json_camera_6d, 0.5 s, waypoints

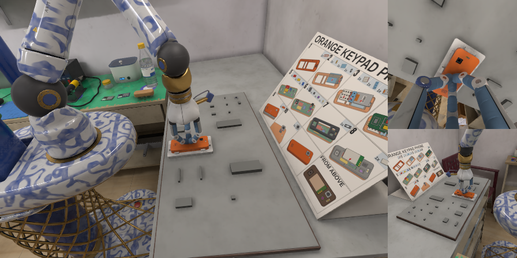R -16 33 607, 12 76 63, 4 63 -77, 0, tips 0 -6 143, 5 3 143, -5 3 143. Base. Camera 453, -12 -77 -63
{"arm": {"position": [-0.016, 0.033, 0.607], "rotation": [0.992, -0.119, -0.050, 0.037, 0.635, -0.772], "gripper": 0.000, "thumb": [0.000, -0.006, 0.143], "index": [0.005, 0.003, 0.143], "middle": [-0.005, 0.003, 0.143]}, "base": [0.000, 0.000, 0.000]}

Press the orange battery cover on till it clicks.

{"arm": {"position": [-0.018, 0.022, 0.595], "rotation": [0.992, -0.117, -0.050, 0.035, 0.628, -0.777], "gripper": 0.028, "thumb": [0.000, 0.015, 0.130], "index": [-0.021, -0.013, 0.121], "middle": [0.022, -0.012, 0.120]}, "base": [0.000, 0.000, 0.000]}
